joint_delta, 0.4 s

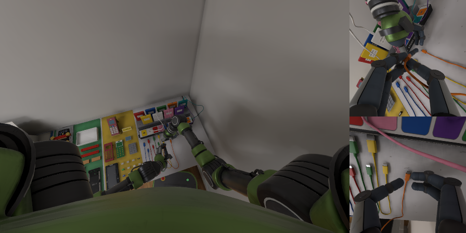R joints -31 7 76 40 -85 84, 400 53 34, 0 0 -100, 54 -84 0, 13, tips 0 -16 130, 12 15 130, -12 14 130. L joints -54 -41 118 -6 -42 79, 308 83 130, 87 -5 -49, -42 -61 -68, 0, tips 0 5 143, 12 -9 147, -12 5 142. Torso joints 816. Base. Head 3 62. Camera 97 5 953, 47 2 -88, 5 -100 0

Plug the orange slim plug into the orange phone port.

R499504484500506490501t500499500i500501501m500500500 Lt500468476i500533481m500519487 E500500
